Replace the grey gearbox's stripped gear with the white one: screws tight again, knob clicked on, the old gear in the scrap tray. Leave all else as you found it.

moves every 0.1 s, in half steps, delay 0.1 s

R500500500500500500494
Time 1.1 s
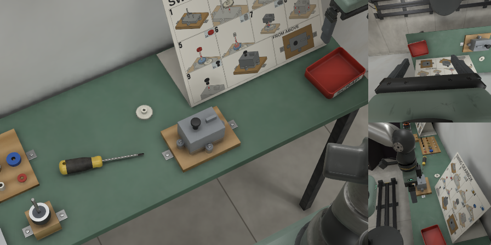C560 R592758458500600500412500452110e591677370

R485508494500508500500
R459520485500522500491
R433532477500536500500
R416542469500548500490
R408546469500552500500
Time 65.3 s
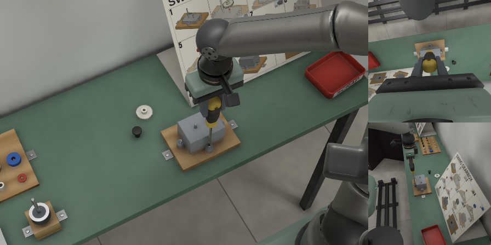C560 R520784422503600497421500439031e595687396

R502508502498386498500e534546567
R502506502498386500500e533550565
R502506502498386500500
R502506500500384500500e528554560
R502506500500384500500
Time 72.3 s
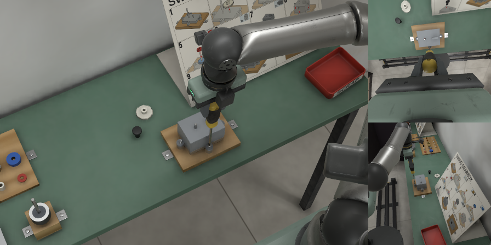C560 R520784422498600505588500547031e611727433

hold
R502496500
R502486500500508500500
R502486500500548500500e497472484
R500492500500594500500e493448471
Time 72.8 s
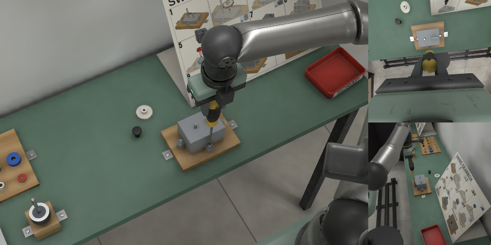C560 R520782422498600505595500532031e611724431

R500498500500614500500e489434459
R502498500502616500500
R500498500502616500500e484434454
R500498500500618500500
R500500500500618500500
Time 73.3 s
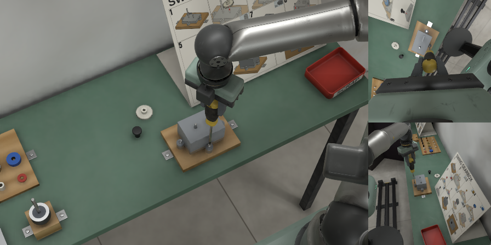C560 R520781422504600504571500430031e607706418

R502500500500616500500e477444447
R500500500500616500500
R500500500500618500500e475452445
R500500498502618500500
R500500500502616500500
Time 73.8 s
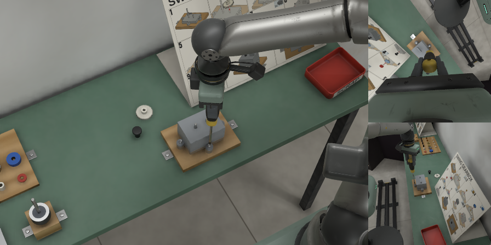C560 R520782422506600498467500406031e599692403

R500498500500616500500e470460442
R498500500500608500500
R500510500500566500500
R500520498500516500500
R500516502500458502500e513518532
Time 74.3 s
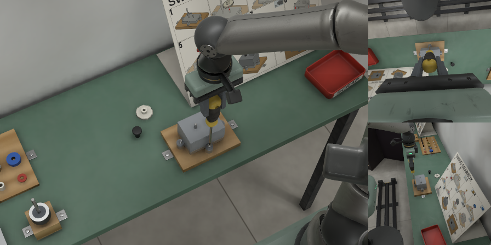C560 R520784422503600495413500451032e593685393

R502506500500412500500e529532552
R502508502500394500500
R502506502500390500500
R502508502498388500500e530546560
R500508502498388500500e531552562
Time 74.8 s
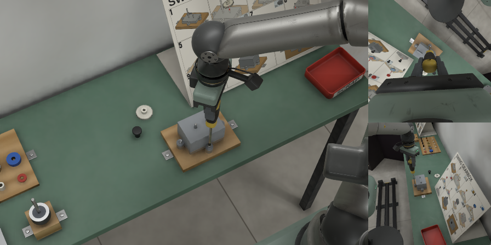C560 R520784422506600499487500401031e600694406

R502508502500390500500e528554558
R500508500500390500500e526556557
R500508502498390500500e525558553
R500508502498398500500e522556547
R502508500498434500500
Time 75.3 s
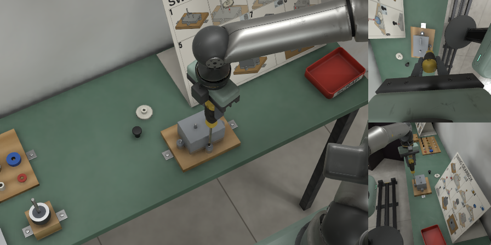C560 R520783422504600505577500436031e606708420

hold
hold
hold
R500494500498498500490
R502484500500506500500
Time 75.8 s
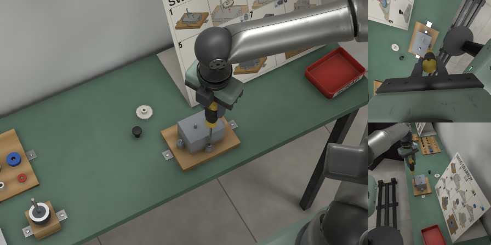C560 R520783422503600505583500445031e607709421

R506484501500546500500
R511492502500590500500e493454459
R515498506500608500500e493450448
R523498506500610500500e496448442
R530496507500610500500e498450438
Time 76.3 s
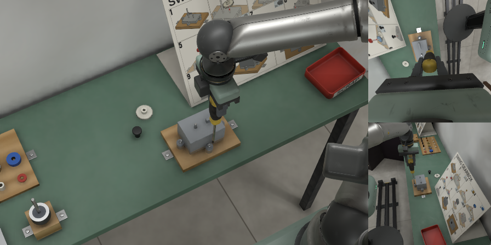C560 R524781423505600501520500402031e607698409

R530498509500612498500e495454436
R530498511500612498500e491458435
R528498512500612500500e487458433
R524498512502612500500e479460435
R520498511502612500500e469464436
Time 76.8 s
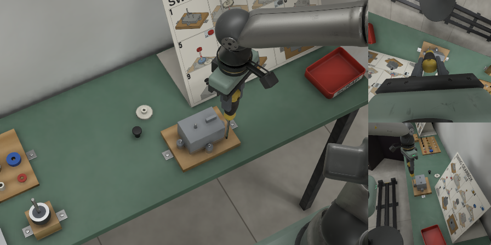C560 R532781426504600496424500435031e603686391

R514498512500610500500e462468441
R509500515500610500500e457472448
R501500518500612500500e455478459
R495498517502612500500e458484466
R491498518502610500500e464490478
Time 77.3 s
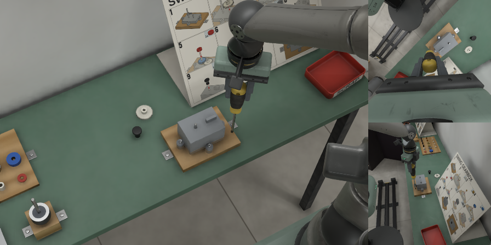C560 R533780430498600495407500536031e592679378

R489500520500610500500e469494487
R485500521500612500500e475498494
R483500521502612500500e479500497
R485498521502612500500e481498497
R487500518500612502500e481498497
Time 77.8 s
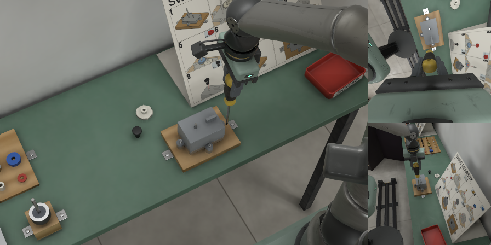C560 R529780436495600499487500599031e585679377

R490500512500612500500e483498495
R495500507500604500500e485498492
R499500504502564500500
R500500500502522500500
R500500500
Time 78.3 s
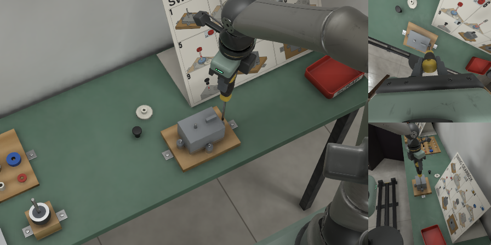C560 R528780438496600504555499583031e582678375

hold
hold
hold
R498504500498464500500
R494510501498430500500
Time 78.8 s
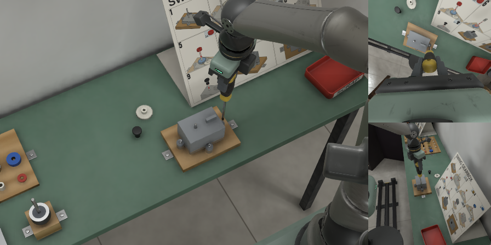C560 R528781438495600503545500589031e582678377

R496510503500418502500e519508527
R498504500500418502500e522508525
R502500500500418500500
R500504500500424500500
R500512498498452500500
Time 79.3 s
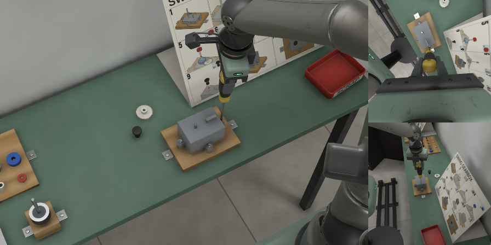C560 R527783438494600498471500596031e587681383

R500518500498476500500
R500514500500448500500e519514531
R500508498500406500500e534520543
R502508500498386500500e539528552
R502508500498390500500e537530551
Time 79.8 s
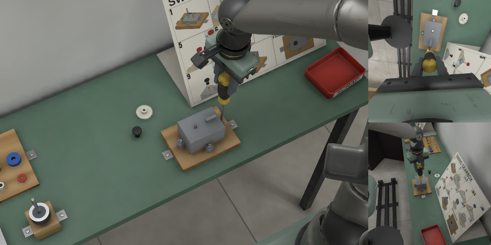C560 R527784438497600495418500557031e593685392

R502508500498432502500e524520533
Re511508514
R500508498500496500500
hold
R500508500500494500504
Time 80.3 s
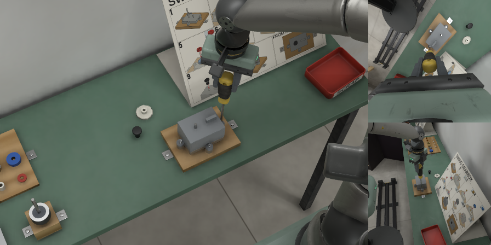C560 R527784438499600494404500529031e596687396

R500508500498456500500
R500508500498412500500e528532544
R502508498498394500500e535540553
R502508500498392500500e533542551
R502508500498390500500e531544550
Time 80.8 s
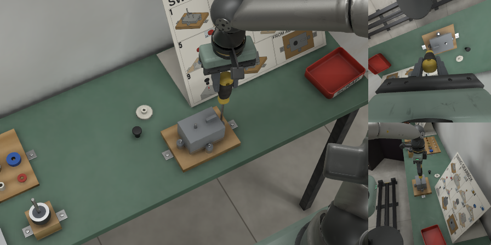C560 R527784438503600495410501455031e602694406

R502508500498390500500e528544548
R502508500498390500500e526546546
R502508500498390500500e526548544
R502508500498390500500e525550542
R500508500498390500500e523550539
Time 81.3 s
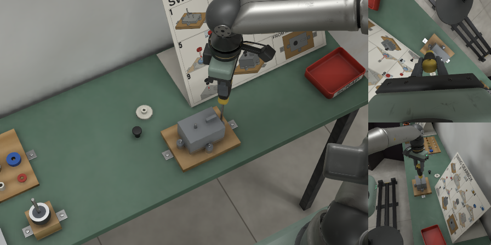C560 R527784438506600500494501400031e609706417

R500508500498390500500e520552537
R500508500498390500500e522554537
R500508500498390500500e522556535
R500508500498390500500e522558533
R500508500498390500500e521558531
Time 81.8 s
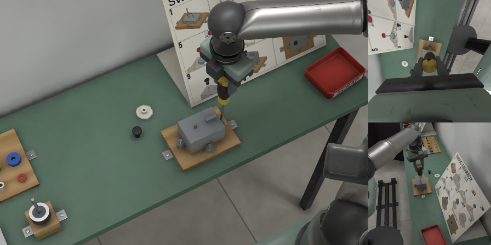C560 R527784438504600506583500445031e615719426

R500508500498388500500e519558529
R500508500498390500500e517560528
R500508500498398500500e514560526
R500508500498436500500
hold
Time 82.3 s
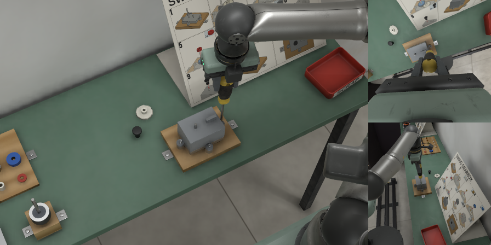C560 R527784438498600506595500531031e618733432

R500508498500496500500
hold
R500506500
R500496500
R500486500498510500500
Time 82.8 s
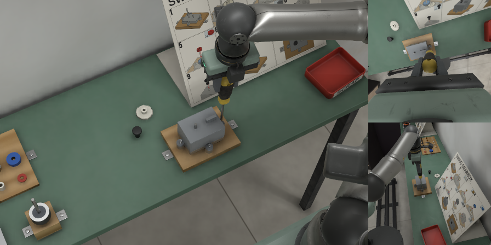C560 R527784438498600506594500533031e618733432

R500486498500548500500
R500494500500590500500e490452479
R500498500500608500500
R502498500500612500500e483444472
R502498498500612498500
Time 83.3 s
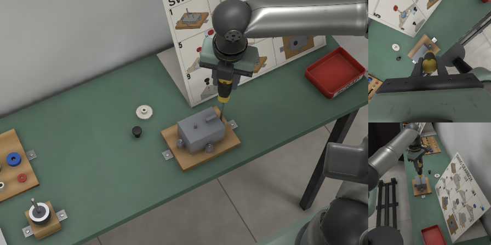C560 R527782438503600506590500457031e616720426

R500500500500612500500e478446467
R500500500500612500500
R502500500500612500500e478450465
R500498500502612500500
R500500500500612500500e476454463
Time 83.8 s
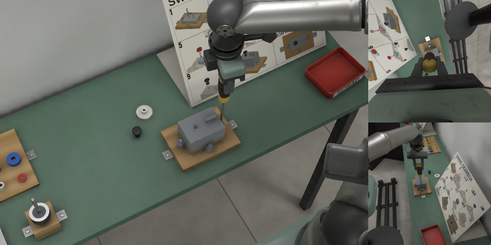C560 R527782438506600500505500400031e610705416

R500500498500612500500
R500500500500612500500e475458462
R500498498500612500500
R500500500500610500500e475462458
R498500500500612500500
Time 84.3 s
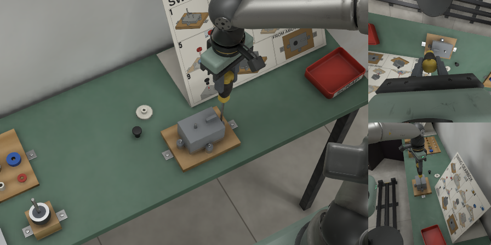C560 R527782438503600494415500448031e603694405

R498500500500612500500e470464454
R500498500500612500500
R500498500500612500500e467468451
R500498500502612500500
R500500500502610498500e466476453
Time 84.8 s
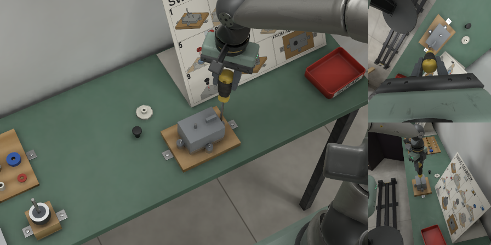C560 R527782438497600494414500550031e593684391

R500500500500610500500
R500502502500604500500
R500510500500564500500
R500520500500514500500
R502514500500456500500e519512529
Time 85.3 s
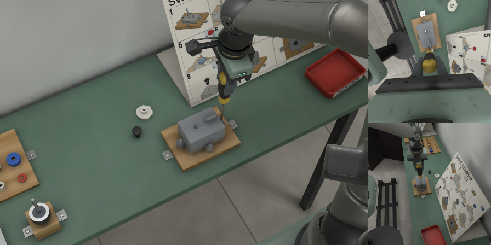C560 R527784438494600498465500594032e587681385

R502508498500410500500e531518541
R502508500498390500500e536524549
R502508500498386500500e537530553
R502508500498386500500e537534555
R502508500498384500500e538536557
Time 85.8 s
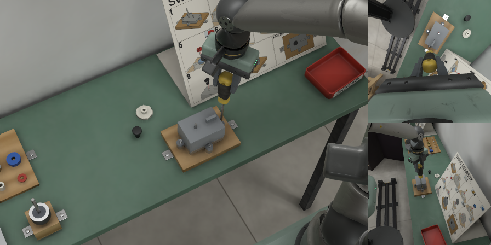C560 R527784438499600494403500525031e596687396

R502508500498384500500e535538555
R502508500498386500500e533542553
R502508500498386500500e533544553
R502508500498386500500e531546552
R502508500498384500500e528548548
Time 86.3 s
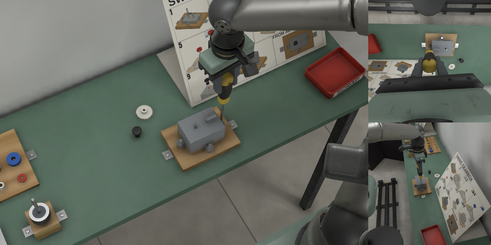C560 R527784438505600497432501427031e604697409

R502508502498386500500e528550546
R502508502498386500500e526552546
R500508502498386500500e525552542
R500508500498384500500e525554540
R500508500498386500500e525556538
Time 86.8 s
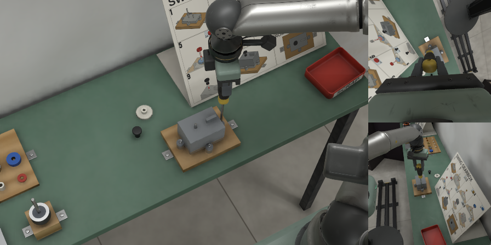C560 R527784438506600503532500405031e611710420

R500506502498386500500e524558537
R500506502498386500500
R500508500498384500500e524560533
R502508500498386500500e522564533
R500508500498386500500e519566531
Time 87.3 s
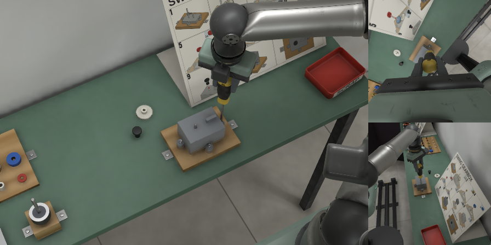C560 R527784438502600507598500482031e616724429

R500506500498392500500e516562526
R500506500498432500500
hold
hold
hold
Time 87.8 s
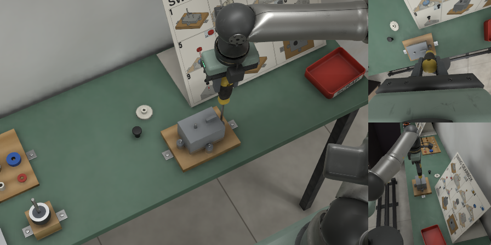C560 R527784438498600507595499532031e618732432

R500496502498498500500
R500486500498506500500
R502486500498546500500
R502492500500590500500e492452479
R500496500502608500500e488446476
R500498502502612500500
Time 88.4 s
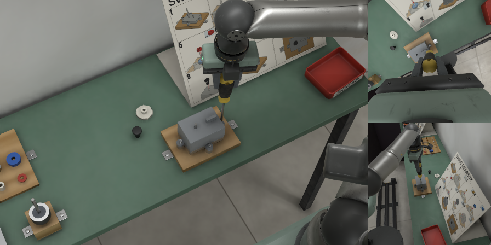C560 R527782438501600506599500487031e617723428

R500500500500612500500
R502500500500612500500e481448469
R502498500500612500500
R500498500500612500500e478450465
R500500500500612500500
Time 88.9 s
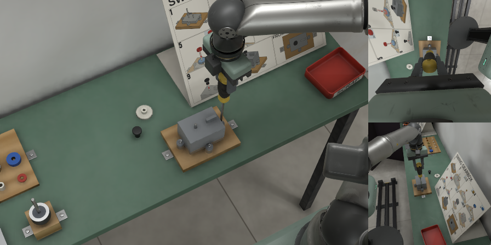C560 R527782438506600502536500407031e611708418

R500500500500612500500e475454462
R500500498500610500500
R500500500500612500500e475458460
R500498500500612500500
R500498500500610500500e472460456
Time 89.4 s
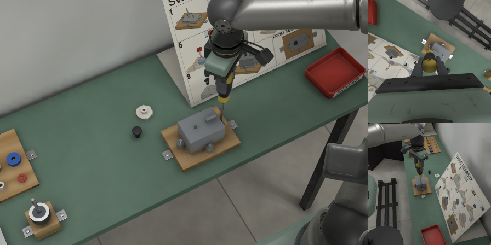C560 R527782438505600496436500424031e604695407

R498500498502612500500
R498500500500612500500e470466454
R500498500500610500500
R500500502500610500500e468470455
R498500498500612500500
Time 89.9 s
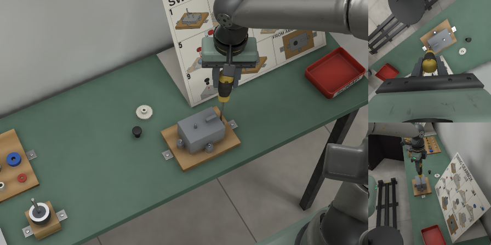C560 R527782438499600494402500519031e595686394

R500500500500612500500e466476455
R500500500500612498500
R500502502500604500500
R500510500502564500500
R502518498502514500500e502504510
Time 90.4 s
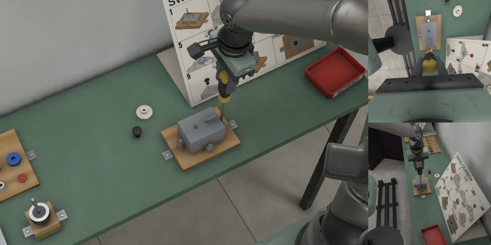C560 R527783438494600497464500593031e587681384

R500514500500456500500
R502506500498410500500
R502508500498388500500e535524549
R502508500498384500500e539530554
R502508500498386500500e537534555
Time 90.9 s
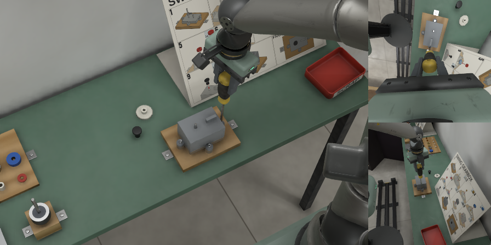C560 R527784438497600495416500554031e594685393

R500506500498386500500e537536555
R502508500498386500500
R502508500498386500500e535540555
R502508500498384500500e535544555
R502506502498384500500e533548553
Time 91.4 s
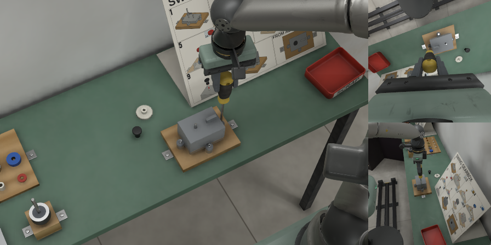C560 R527784438504600496412501452031e603694406

R502506500498386500500
R502506500498386500500
R502508500498386500500e528552546
R500508502498386500500e528558548
R500508502498384500500e526558544
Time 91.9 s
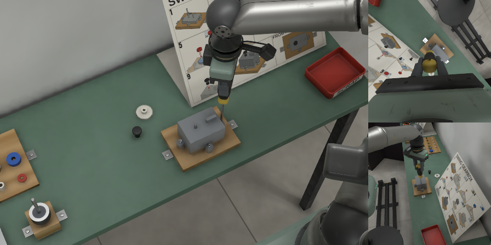C560 R527784438506600501500501400031e610707417

R500508502498384500500e525556540
R500508502498386500500e524558537
R500508500498386500500e524560535
R500506500498386500500e522560533
R500506502498386500500
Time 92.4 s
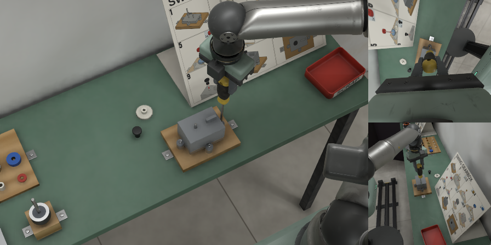C560 R527784438503600506588500452031e615721427

R500506502498386500500e519566531
R500506500498394500500
R500506500498432500500
hold
hold
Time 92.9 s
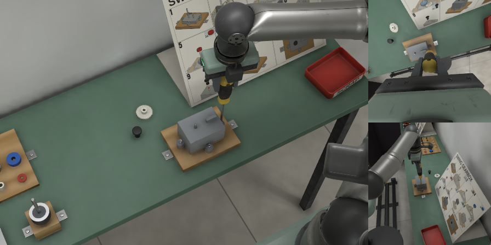C560 R527784438499600506595499532031e618731431

hold
R502496500
R502486500498506500500
R500484500500546500500e496476490
R500492502500590500500e490454479
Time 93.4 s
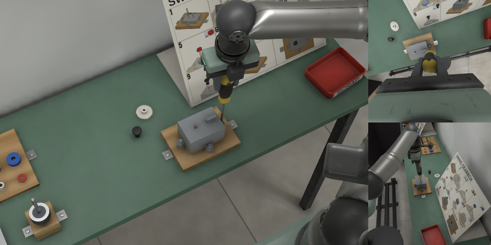C560 R527782438499600506598500518031e618729430

R500498500500608500500e487442472
R502498500500612500500
R500500500500612500500e483444468
R500500500502612500500
R500500500502612500500e478448467
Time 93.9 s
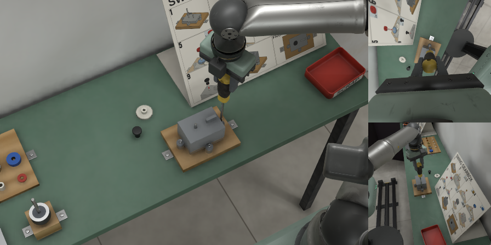C560 R527782438505600504564500423031e613713422

R502498500500612500500
R502500500500612500500
R500498500500612500500e475454462
R498498500500610500500
R500500500500612500500e475460460
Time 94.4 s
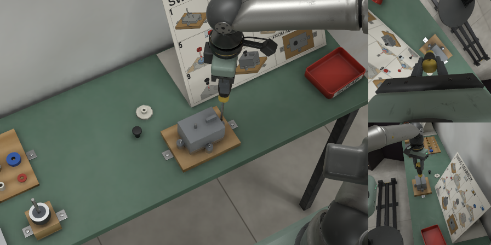C560 R527782438506600498463500407031e607699411

R500500498500612500500
R500500500500612500500e472460456
R498498500500610500500
R498500500500612500500e470464452
R500500500502612500500
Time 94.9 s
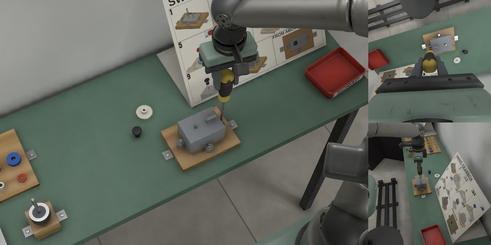C560 R527782438501600493401500488031e598689399

R500500500502610500500e470470452
R500498498500610500500
R500500500500612500500
R500500500500612500500e466480457
R500500500500604500500
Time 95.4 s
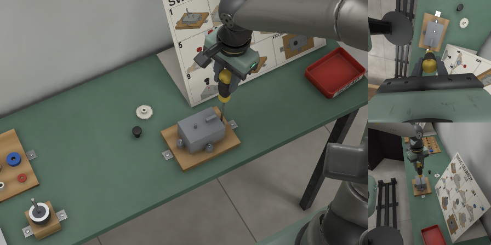C560 R527782438495600496442500581031e589682386

R500510502500564500500
R500518500500514500500
R500514500500456500500e517512528
R502506498500410500500e531518539
R502506500500390500500
